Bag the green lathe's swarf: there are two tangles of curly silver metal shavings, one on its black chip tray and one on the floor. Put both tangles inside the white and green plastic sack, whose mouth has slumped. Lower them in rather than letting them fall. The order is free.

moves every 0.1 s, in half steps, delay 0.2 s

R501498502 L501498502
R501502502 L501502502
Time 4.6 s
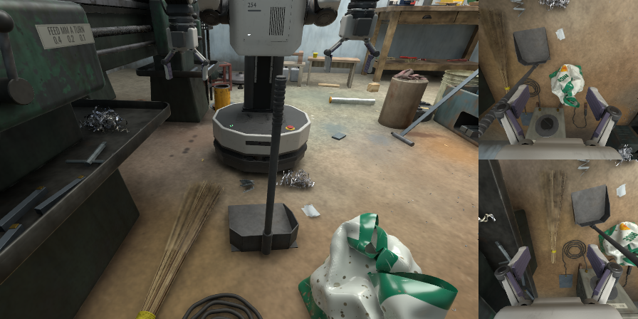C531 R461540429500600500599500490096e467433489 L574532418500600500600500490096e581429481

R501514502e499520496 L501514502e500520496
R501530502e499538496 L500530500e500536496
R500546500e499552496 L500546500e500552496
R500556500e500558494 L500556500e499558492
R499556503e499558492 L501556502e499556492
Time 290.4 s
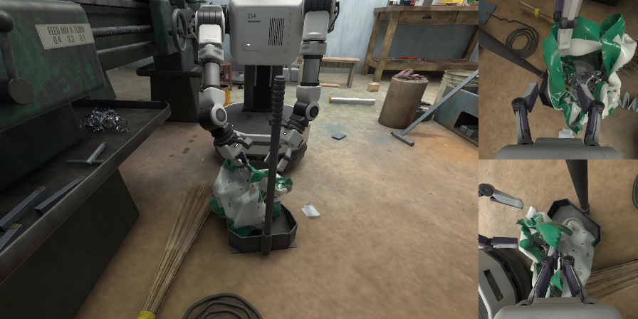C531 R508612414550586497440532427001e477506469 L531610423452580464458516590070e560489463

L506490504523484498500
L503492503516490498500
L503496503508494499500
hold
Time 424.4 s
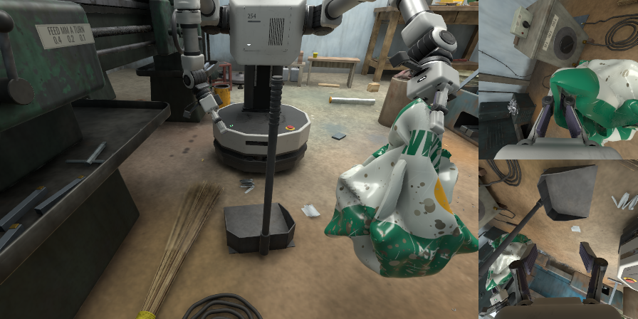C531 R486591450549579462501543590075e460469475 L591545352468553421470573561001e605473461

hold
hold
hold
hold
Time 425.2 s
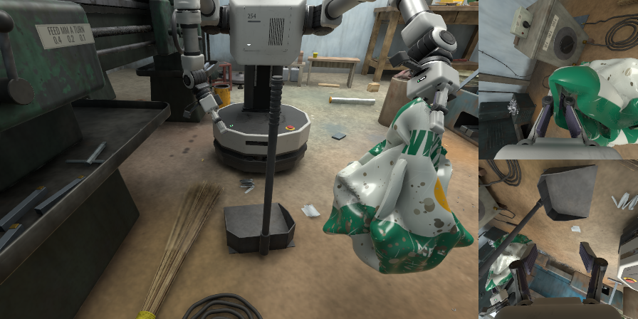C531 R486591450549579462501543590075e460469475 L591545352468553421470573561001e605473461

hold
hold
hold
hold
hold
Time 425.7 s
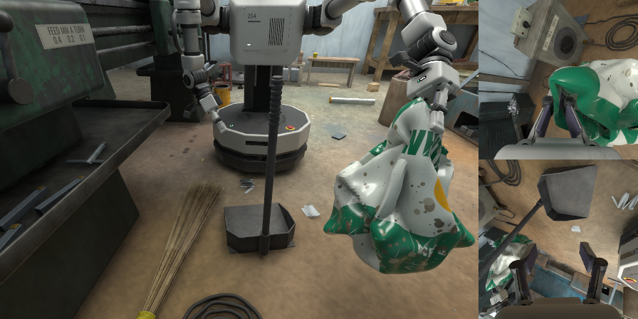C531 R486591450549579462501543590075e460469475 L591545352468553421470573561001e605473461

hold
L494498519
L490496536503500501500
L488496549505500502500
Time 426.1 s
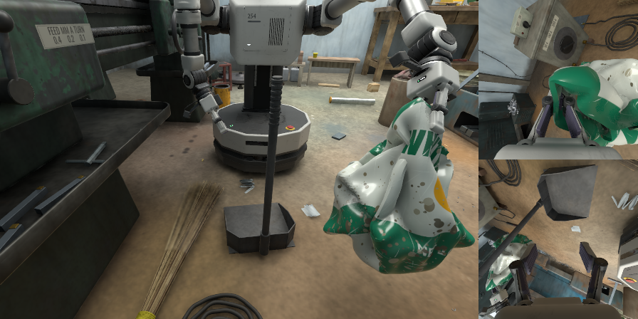C531 R486591450549579463501543590075e460469475 L591545353468553421470573561001e605472462

L488496549505500502500
L488498547505500502500
L488498543505500502500
L491498529
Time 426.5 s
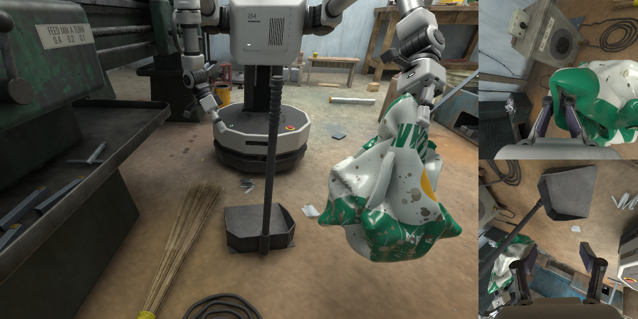C531 R486591450549579463501543590075e460469475 L589545362467555423468571563001e606465465

hold
L498498505
hold
hold
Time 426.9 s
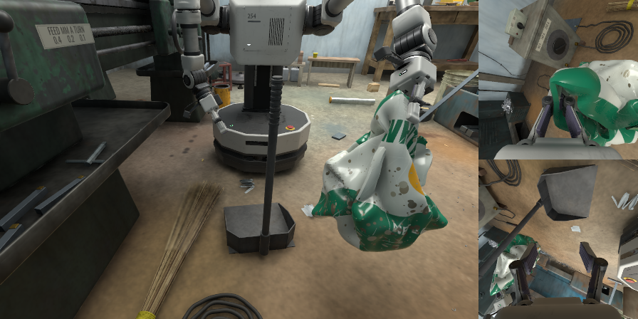C531 R486591450549579463501543590075e460469475 L588545364467555424468570564001e606462466

hold
hold
R500500500 L501498502
R500508500e499512498 L501506502e499514498
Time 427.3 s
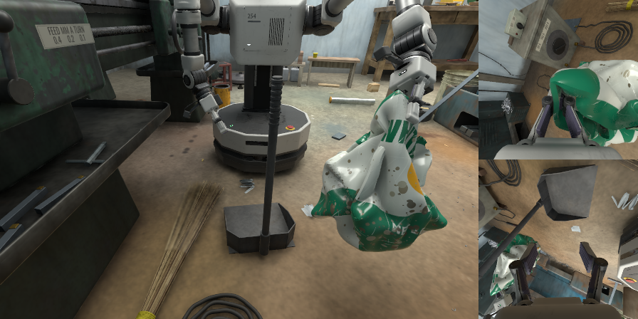C531 R486591450549579462501543590075e460469475 L588545365467556424468570564001e606462466

R501518502e499524498 L499516503e499524498
R499532503e500536500 L499530503e497538499
R499542503e500546500 L499540503e497548499
R500552500e499556498 L499550503e499558496
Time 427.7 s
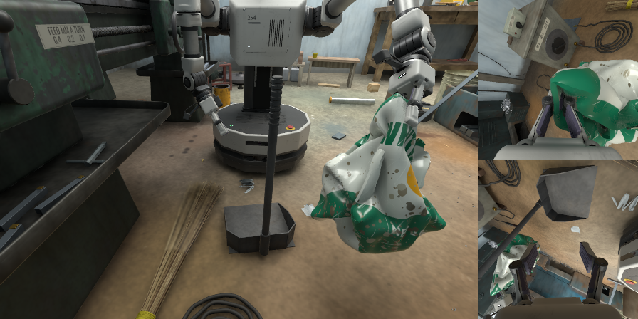C531 R486595450549579463501543590075e460473475 L588549365467556424468570564001e606466466

R500560500e500566494 L499560503e498564494
R500556500e500560496 L499556503e498560494
R499550503e499554498 L501548502500500500500e499554496
R501546502e499550498 L501542502e499552498
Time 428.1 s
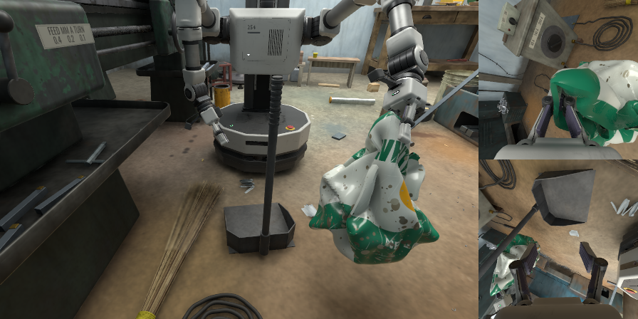C531 R486605450549579463501543591075e460483474 L588559364467556424468569564001e606476465

R501546502e499552498 L501544502e499552498
R500544500e500548500 L499544503e499552498
R498548501e499552498 L499548503e499554496
R499546503e499550498 L499544503e499552496
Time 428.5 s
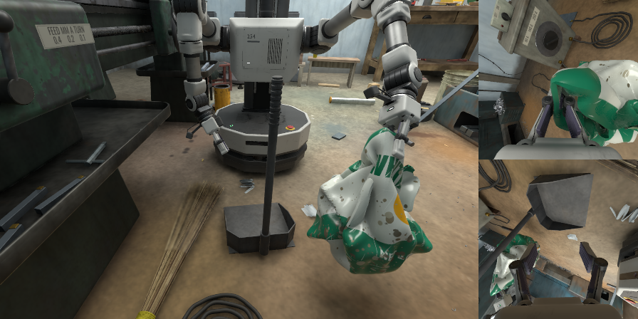C531 R486614450549579462501543590075e460492474 L588568364467556424468569565001e606485465

R501542502e499548498 L499542503e499548498
R500538500e500544500 L499536503e499546498
R500540500e500544500 L499538503e499546498
R500542500e500546500 L499540503e499548498
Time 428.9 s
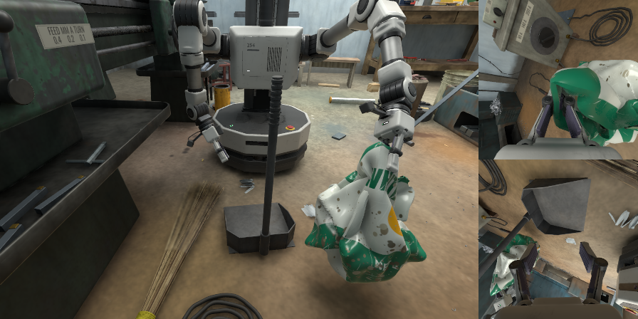C531 R486623450549579462501543590075e460501474 L588577365467556424468569565001e606494465

R501544502e500548500 L501542502e499550498
R501546502e500550500 L501544502e499552498
R501546502e500550500 L501544502e499552498
R500544500e500548500 L499544503e499552498
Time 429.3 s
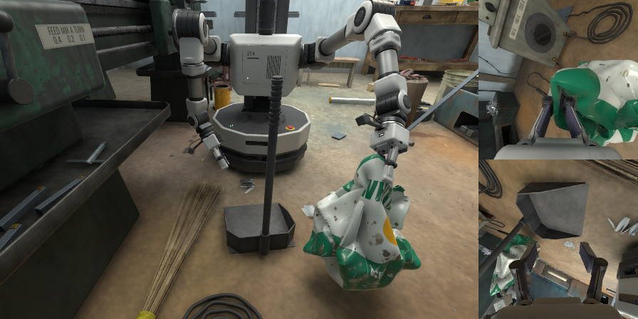C531 R486631450549579462501543590075e460510474 L588585365467556424468569565001e606502465

R500536500e499542503 L499536503e498546501
R498526501e499530503 L499524503e498536501
L501510502e498522501
R500504500
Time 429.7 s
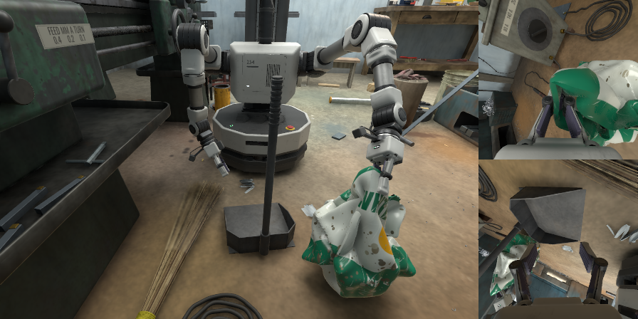C531 R486639450549579463501543590075e460517475 L588593365467556424468569565001e606510466

hold
hold
hold
hold
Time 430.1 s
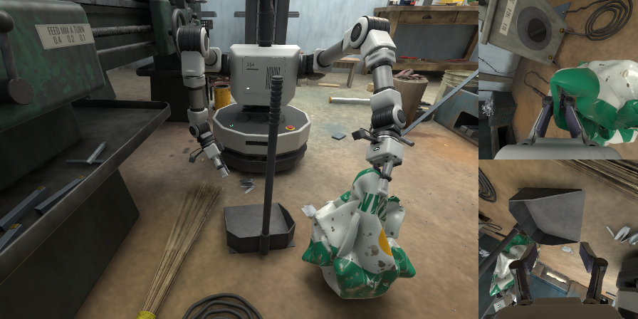C531 R486639450549579462501543590075e460518475 L588593365467556424468569565001e606511466

hold
hold
hold
hold
hold
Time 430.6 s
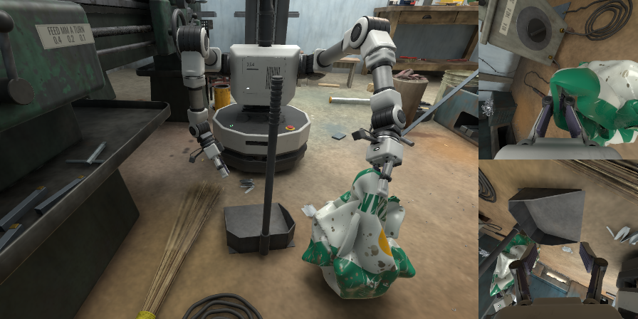C531 R486639450549579462501543590075e460518475 L588593365467556424468569565001e606511466

hold
hold
hold
hold
L502506489497500499500
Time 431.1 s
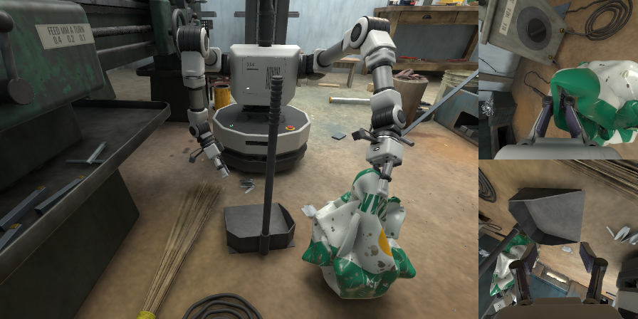C531 R486639450549579462501543590075e460518475 L588593365467556424468569565001e606511466

L507512472494500496500
L510518462492500495500
L511516460490500495500
L512516457487500494500
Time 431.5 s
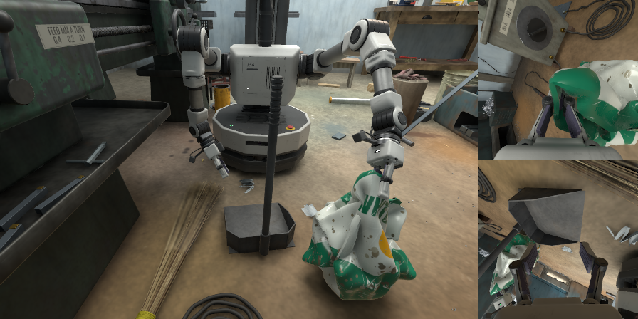C531 R486639450549579462501543590075e460518475 L589595361468555423469571563001e606516464

L513516455486498492500
L512514453486498492500
L513512455485498493500
L512512457482500492500
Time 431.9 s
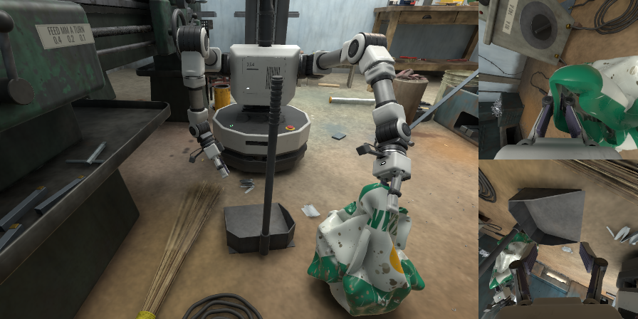C531 R486639450549579462501543590075e460518475 L592599352470549418472577557001e604526460

L511512462482500492500
L509512467485500493500
L509512471485500493500
L507514474485498493500
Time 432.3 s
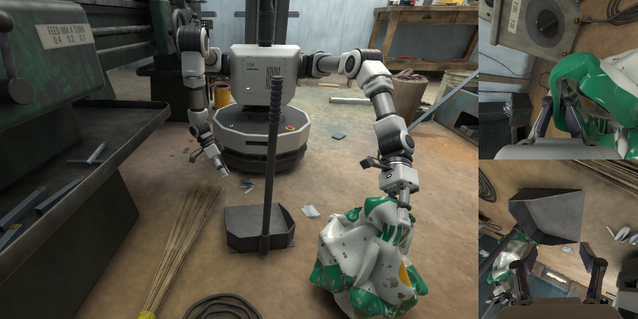C531 R486639450549579462501543590075e460518475 L594602344472542414476584549001e604537458

L505514475484498491500
L505514479485500493500
L506514481485500493500
L505514485485500495500
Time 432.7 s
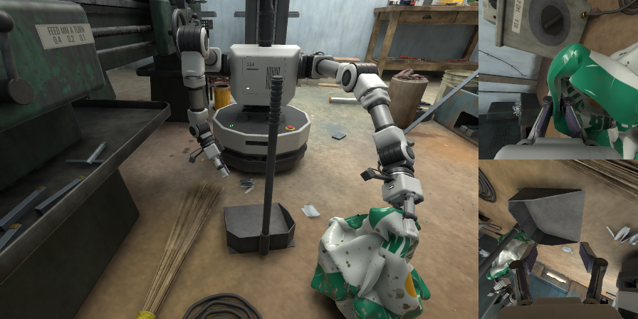C531 R486639450549579462501543590075e460518475 L595604339474536410480589542001e603548457

L503514486487500494500
L502514489488500496500
L503514490490500495500
L500508496492500496500
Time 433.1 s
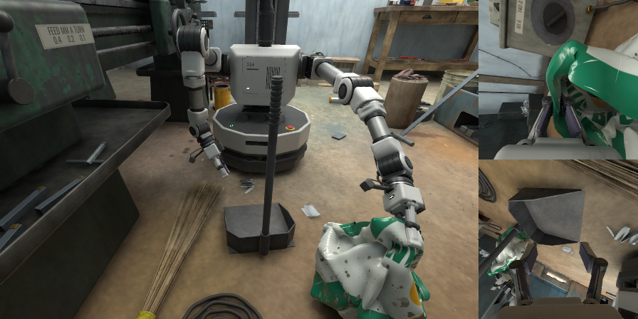C531 R486639450549579462501543590075e460518475 L596608336475529408484593534001e602559457

L500502500
hold
hold
hold
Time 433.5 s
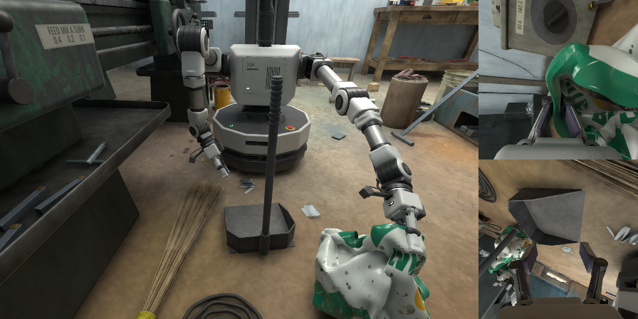C531 R486639450549579462501543590075e460518475 L596609335475526407485594530001e602565458

hold
L500496504
L498496507
hold
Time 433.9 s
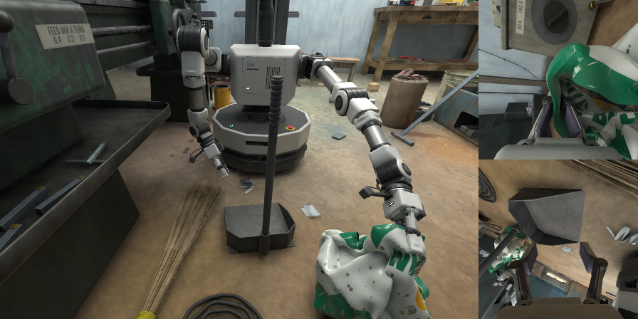C531 R486639450549579462501543590075e460518475 L596610335475526407485594530001e602565458

hold
hold
hold
hold
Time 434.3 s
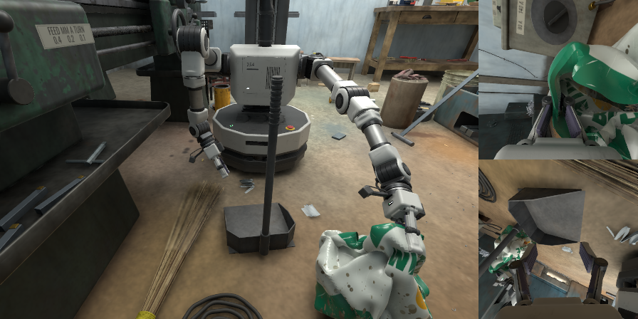C531 R486639450549579462501543590075e460518475 L596609335475526407485594530001e602563458

hold
hold
hold
hold
L499496503
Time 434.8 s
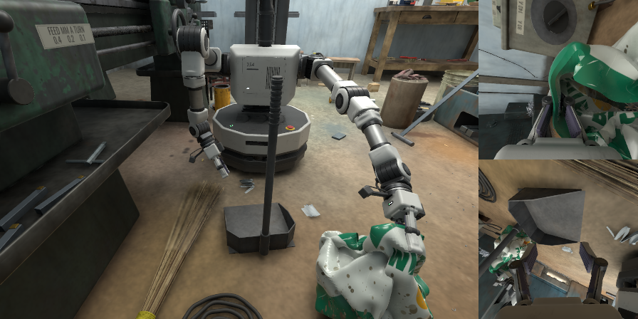C531 R486639450549579462501543590075e460518475 L596609335475526407485594530001e602563458

hold
hold
hold
hold
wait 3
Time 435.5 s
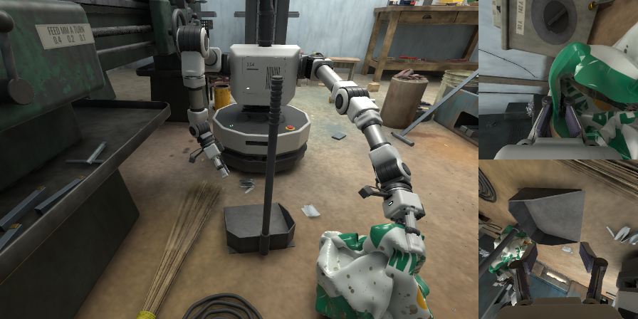C531 R486639450549579462501543590075e460518475 L596609335475526407485594530001e602564458

hold
hold
hold
hold
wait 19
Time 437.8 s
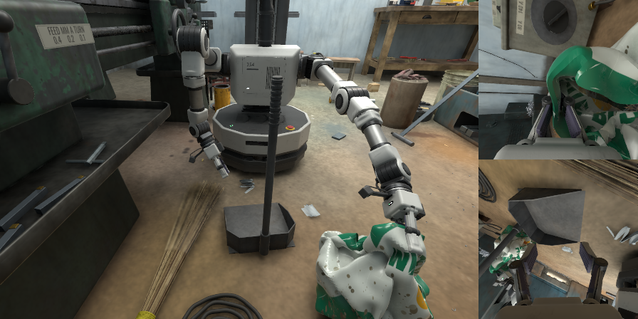C531 R486639450549579462501543590075e460518475 L596609335475526407485594530001e602564458

hold
hold
hold
hold
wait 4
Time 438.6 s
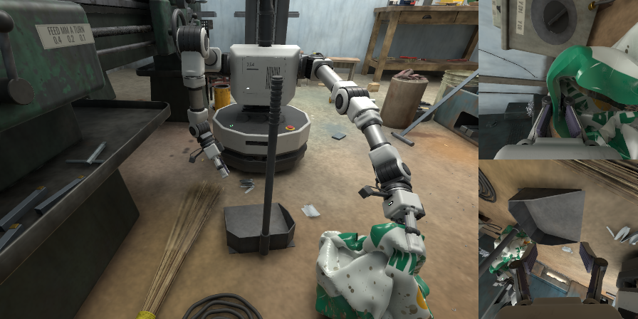C531 R486639450549579462501543590075e460518475 L596609335475526407485594530001e602564458

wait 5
L497504510500504500500
L494512517503508501500
L492518520503510501500
L491518521502510499500
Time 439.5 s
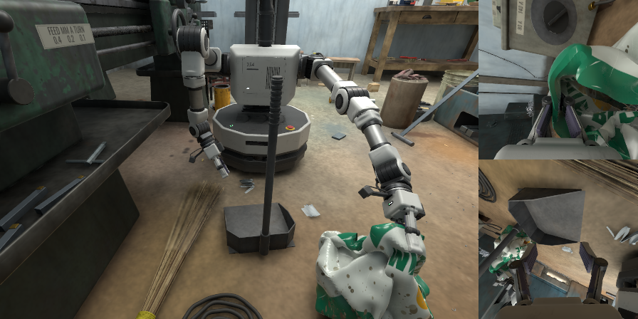C531 R486639450549579462501543590075e460518475 L596610335474526407486594530001e602563458

L491520521502510499500
L491518521504510499500
L492518520504510500500
L494516517503510501500
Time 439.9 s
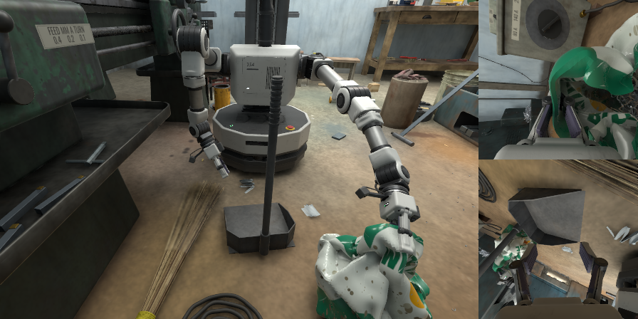C531 R486639450549579462501543590075e460518475 L594615339467528410488594533001e603563458

L495512515
L496504508500504500500
hold
hold
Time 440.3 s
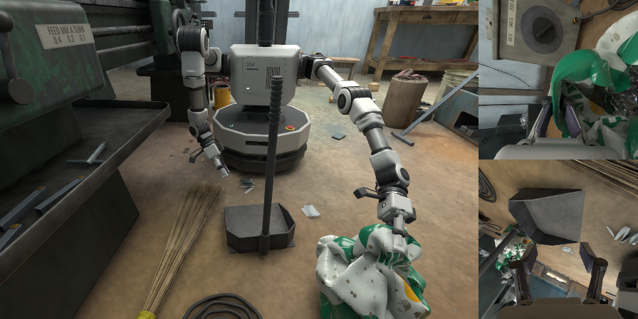C531 R486639450549579462501543590075e460518475 L593617341463529412489593535001e604563458

hold
hold
hold
hold
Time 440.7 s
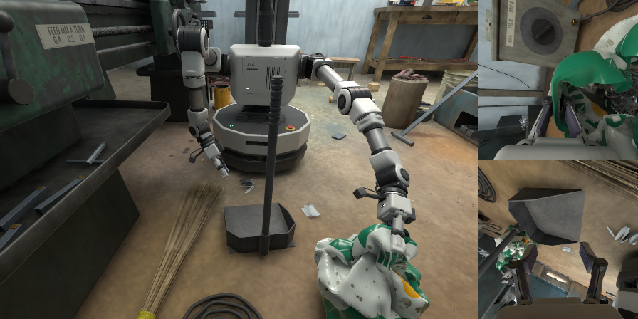C531 R486639450549579462501543590075e460518475 L593617341463529412490593535001e604564458

hold
hold
hold
hold
hold
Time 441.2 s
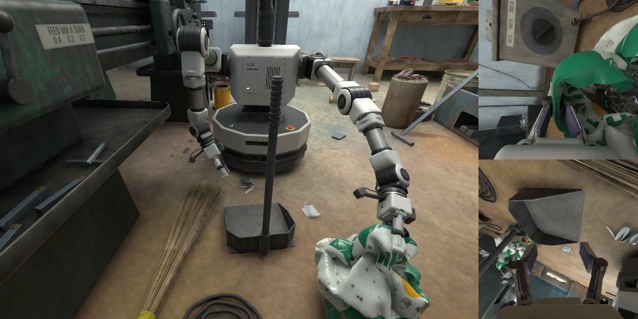C531 R486639450549579462501543590075e460518475 L593617341463529412490593535001e604564458

hold
hold
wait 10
L499494503502500499500
L500480511504502500500
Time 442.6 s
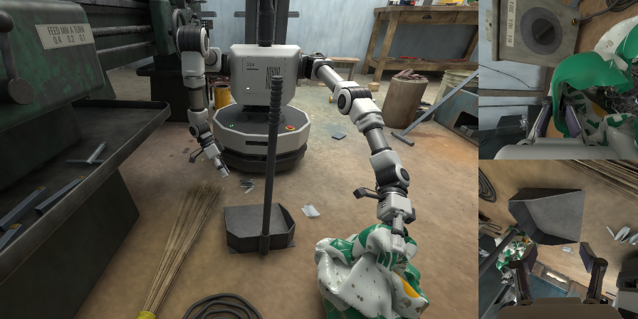C531 R486639450549579462501543590075e460518475 L593617341463529412490593535001e604564458

L496464518510504503500
L495450527514506503500
L494444530518506504500
L495444534518508504500
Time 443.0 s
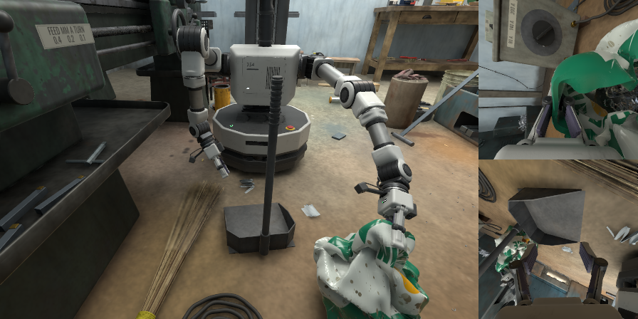C531 R486639450549579463501543590075e460518475 L592611344460534415489591541001e605553457

L497446537519510506500
L496450540519510506500
L494452543518510504500
L495456544518510504500
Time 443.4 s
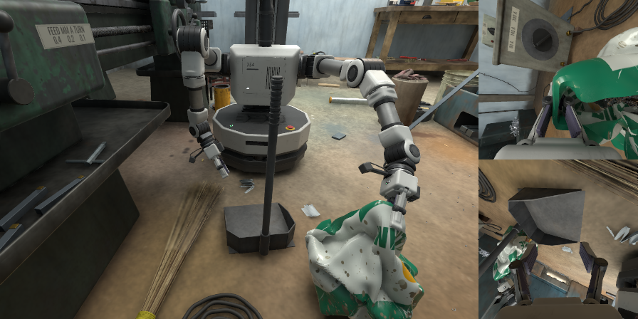C531 R486639450549579463501543590075e460518475 L592603350455541421489585551001e608536458

L496460546518512504500
L496464546518512504500
L496466546517512505500
L497468548517512505500
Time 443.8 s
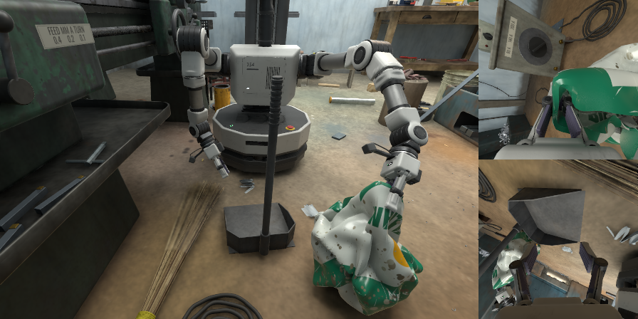C531 R486639450549579463501543590075e460518475 L591596358449549429490579561001e612524462

L497470548517514505500
L497470544516512503500
L498476535514510503500
L499482522509506501500
